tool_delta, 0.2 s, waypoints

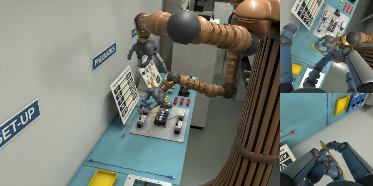R 24 795 1371, -70 64 -32, -63 -76 -15, 0, tips 0 29 136, 14 0 180, 0 -24 90, -13 0 179. L 49 489 1350, 11 89 44, 52 -42 74, 0, tips 0 8 163, 115 0 177, 0 -7 162, -116 0 177. Base. Camera 1071, 1 44 90, 100 -2 0

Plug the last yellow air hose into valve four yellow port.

R465493459499503497500t500508482i483501490m500502513r517500490 L510552505491502500500t500480480i500500499m500529471r500500500 B500500500
